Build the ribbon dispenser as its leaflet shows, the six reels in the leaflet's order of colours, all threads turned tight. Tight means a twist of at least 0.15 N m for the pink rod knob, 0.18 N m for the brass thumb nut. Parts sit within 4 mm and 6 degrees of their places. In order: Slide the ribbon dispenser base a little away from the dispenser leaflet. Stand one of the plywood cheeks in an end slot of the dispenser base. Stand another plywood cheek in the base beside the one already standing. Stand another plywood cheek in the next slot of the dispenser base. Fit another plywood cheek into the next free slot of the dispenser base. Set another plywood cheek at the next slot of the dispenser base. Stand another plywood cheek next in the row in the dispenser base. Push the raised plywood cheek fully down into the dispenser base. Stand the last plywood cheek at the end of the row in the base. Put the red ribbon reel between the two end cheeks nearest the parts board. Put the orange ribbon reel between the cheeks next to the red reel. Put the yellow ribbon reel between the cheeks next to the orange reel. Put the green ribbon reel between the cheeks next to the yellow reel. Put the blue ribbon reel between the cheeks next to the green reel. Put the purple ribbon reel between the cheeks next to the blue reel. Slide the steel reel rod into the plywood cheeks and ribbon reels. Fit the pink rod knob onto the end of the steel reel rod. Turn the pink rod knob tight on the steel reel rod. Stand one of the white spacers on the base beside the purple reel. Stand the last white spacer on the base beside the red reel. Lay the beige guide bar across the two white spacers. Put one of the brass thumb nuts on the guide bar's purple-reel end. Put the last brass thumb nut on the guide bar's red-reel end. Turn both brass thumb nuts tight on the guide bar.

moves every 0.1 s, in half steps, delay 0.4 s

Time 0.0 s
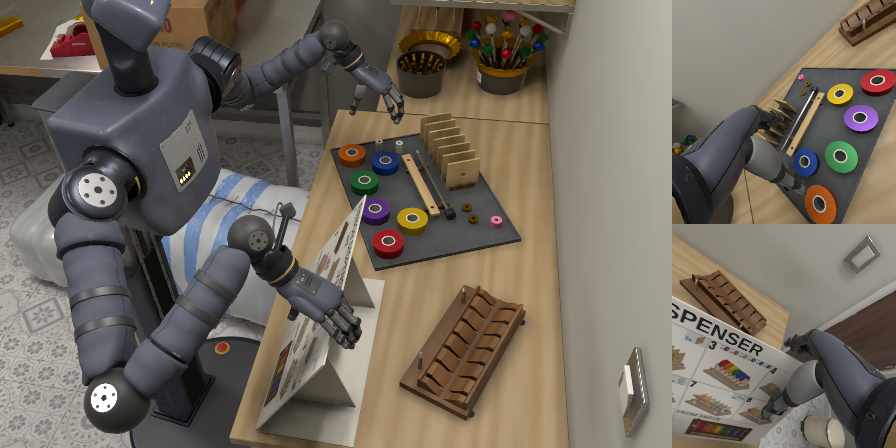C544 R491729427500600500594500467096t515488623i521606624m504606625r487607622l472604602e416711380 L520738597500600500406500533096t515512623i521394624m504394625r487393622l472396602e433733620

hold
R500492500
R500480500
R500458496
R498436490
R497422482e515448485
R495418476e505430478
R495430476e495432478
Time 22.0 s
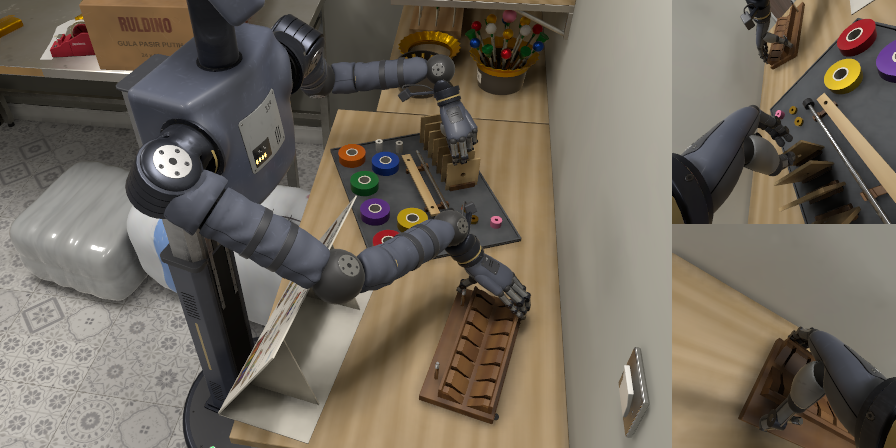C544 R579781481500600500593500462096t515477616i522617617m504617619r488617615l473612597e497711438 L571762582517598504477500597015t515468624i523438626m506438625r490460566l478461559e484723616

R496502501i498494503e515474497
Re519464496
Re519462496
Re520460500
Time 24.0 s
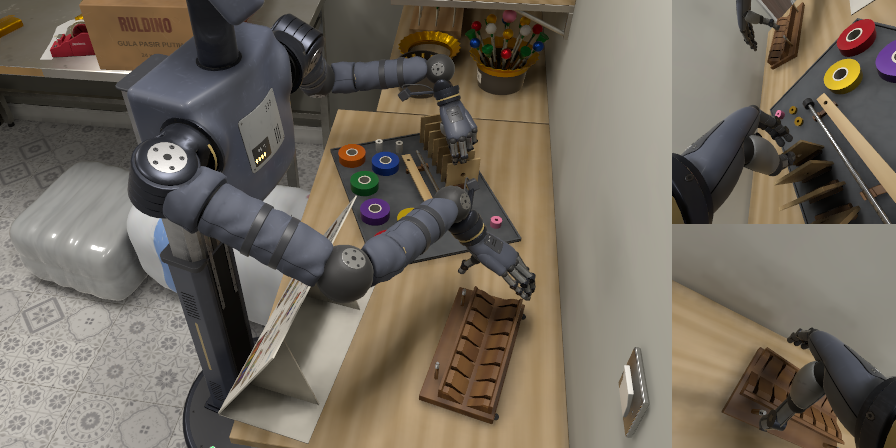C544 R577761477500600500593500462096t515477617i521615619m504618619r488618615l472613596e501699428 L571762582517598504477500597015t515468624i523439626m506438625r490460566l478461559e484723616

R433468389e417472403
R435468389e410468410
R435468387e405468421
R435470387e399468430
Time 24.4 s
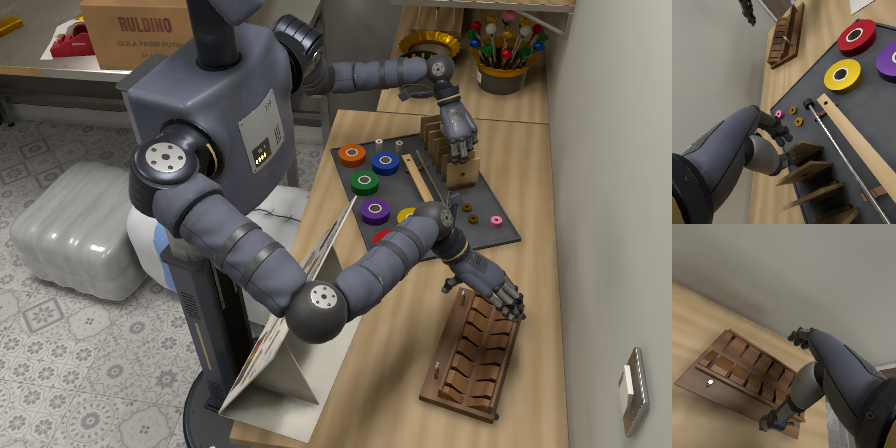C544 R565752454501600500593499462096t515477617i521617617m504618619r488618615l472613596e490694405 L571762582517598504477500597015t515468624i523438626m506438625r490460566l478461559e484723616

R435468389e395464439
R438468394e394462450
R442470403e400464461
R457478427
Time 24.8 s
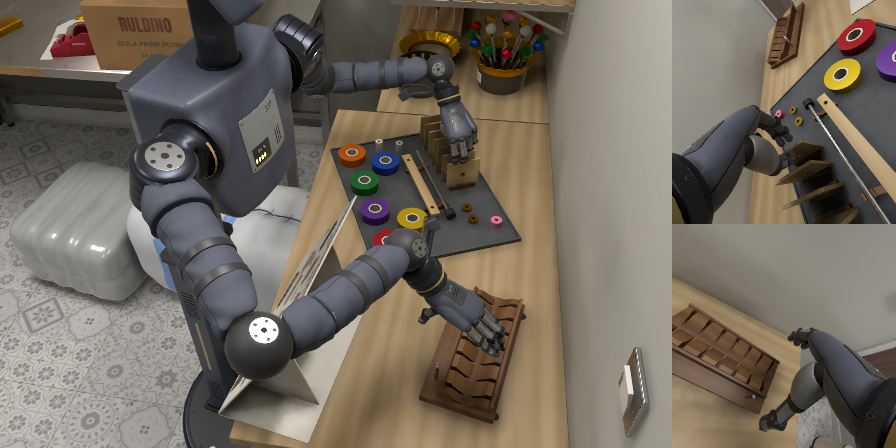C544 R551745430500600500593500462096t515477617i521617618m504618619r488618615l472613596e471687386 L571762582517598504477500597015t515468624i523438626m506438625r490460566l478461559e484723616

R474486453
R488496479
R497500493
hold
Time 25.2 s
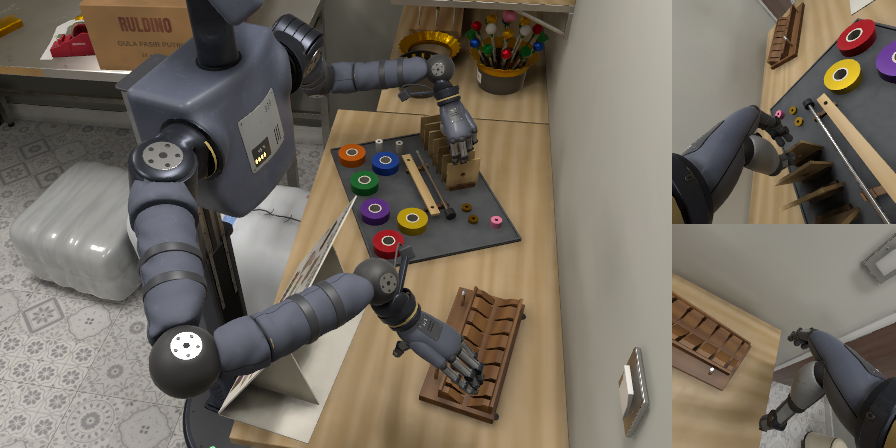C544 R538739408500600500593500462096t515477617i521617618m504618619r488618615l472613596e449680375 L571762582517598504477500597015t515468624i523438626m506438625r490460566l478461559e484723616

hold
L498512498
L499526496t500495500i500505500m500504500
L499532496t500494500i500506500m500505500
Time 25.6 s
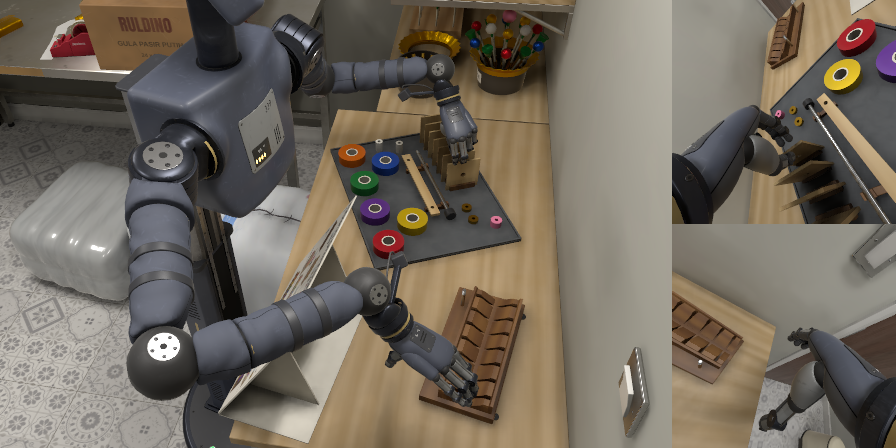C544 R535738404500600500593500462096t515477617i521617618m504618619r488618615l472614595e442678373 L571762582517598504477500597015t515468624i523438626m506438625r490460566l478461559e484723616

L500530498i500506500m500505500
L500518500t500495500i500507500m500505500
L500506500t500495500i500506500m500505500
Lt500500499i500502499m500505500
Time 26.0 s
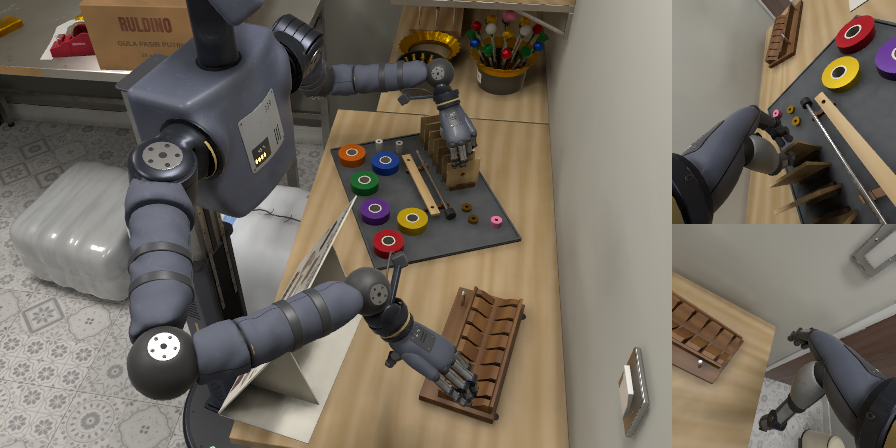C544 R535738404500600500593500462096t515477617i521617618m504618619r488618615l472614595e442678373 L571765581517598504477500597011t515466625i524441626m506440625r490460566l478461559e484724615

Lt501495498i499505498m500501499
Lt501489496i499506497m500503497r500500498l501500498
L500498500t502482494i499506497m500504497r500500497
L500484500t502481494i499505498l501500497
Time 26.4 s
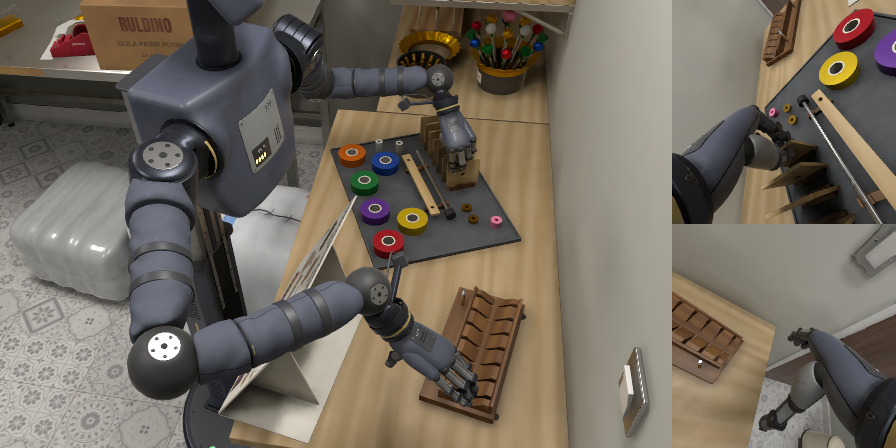C544 R535738404500600500593500462096t515477617i521617618m504618619r488618615l472614595e443678373 L571768581517598504477500597002t515463625i524446627m506445626r490460566l478461559e483725614

L500466500r500500497
L500444490500502500500t502483494i498505497r500500497l500500498
L501430469500506500500l500500498
L503442433500512500500m499506497r500500497l500500498
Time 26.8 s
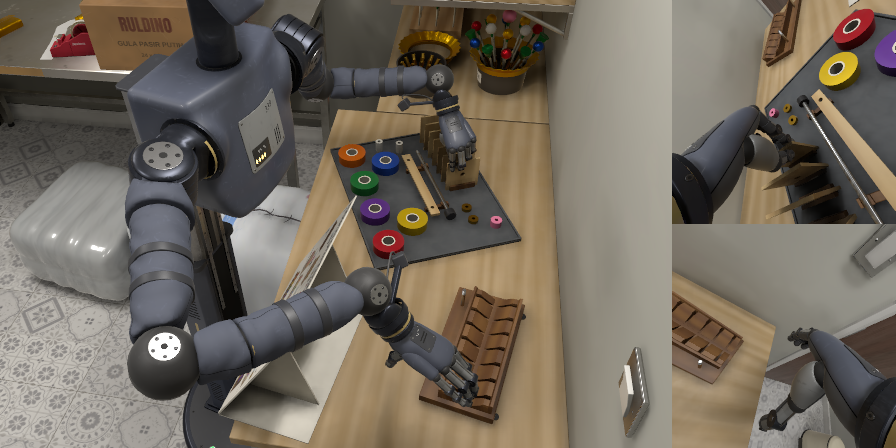C544 R535738404500600500593500462096t515477617i521617618m504618619r488618615l472614595e443678373 L571768581517598504477500597000t515464625i524449626m506447624r490460564l479461558e483725614

L504464400500518500500
L506482382500522500500i499504498r500499497l500499498
L507488379500522500500
L505490378500522500500e570514460
